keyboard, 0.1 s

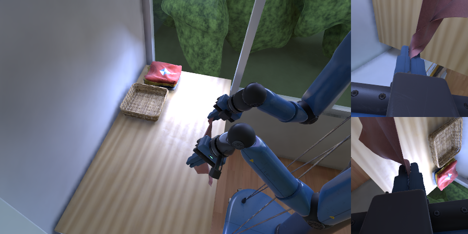R 168 702 624, -45 84 31, -77 -54 34, 6. L 76 701 415, -54 84 13, 76 54 -36, 5. Base. Camera 1036, 2 75 66, 100 -3 0

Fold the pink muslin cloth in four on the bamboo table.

R> x6 L> x4
